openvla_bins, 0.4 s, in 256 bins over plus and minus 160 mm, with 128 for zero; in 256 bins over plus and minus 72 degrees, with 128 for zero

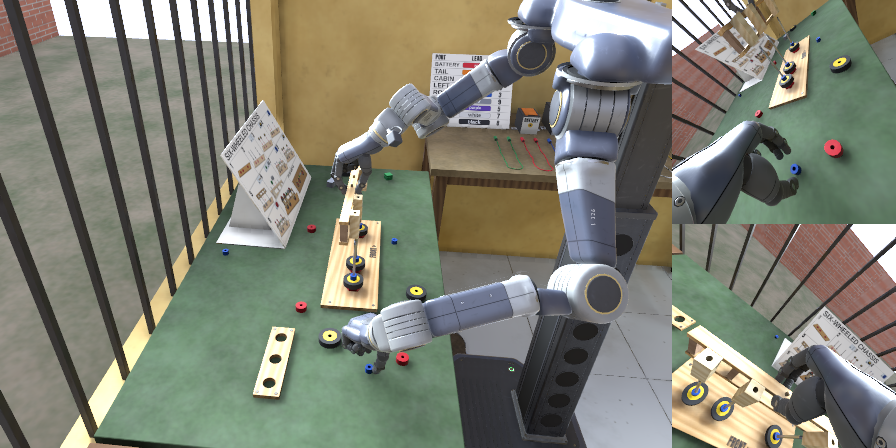R 35 -85 1177, -4 84 55, -99 -10 6, 15, tips 16 31 124, 24 60 125, 6 60 125, -10 43 56, -22 41 51. L 67 261 970, -4 82 57, 41 53 -74, 34, tips 15 -22 124, 24 -71 125, 6 -71 125, -10 -40 66, -21 -39 60. Base. Camera 776, 1 -85 -53

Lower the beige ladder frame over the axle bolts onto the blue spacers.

128 129 129 128 129 128 0 128 128 128 128 128 128 128 128 128 128 128 128 128 128 128 128 128 128 128 128 128 91 128 128 128 128 128 128 128 128 128 128 128 128 128 128 128 128 128 128
